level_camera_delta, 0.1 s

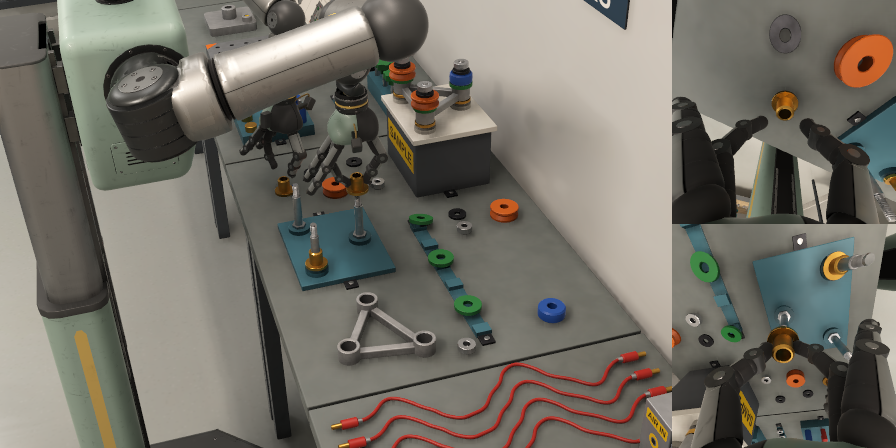R -15 915 1513, 1 100 1, -99 1 -14, 20, tips 0 -21 144, 23 88 141, 0 17 146, -23 89 140. L -171 1003 1723, -8 99 -9, 72 -1 -70, 37, tips 0 28 145, 23 -99 133, 0 -27 147, -23 -99 133. Base. Camera 1067, -3 56 83, 100 6 0

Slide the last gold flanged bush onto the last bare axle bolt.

R500505500500500500485t500511496i500503499m500484493r500500500 L500500500500500500499t500500500i500496496m500500500r500496496 B500500500
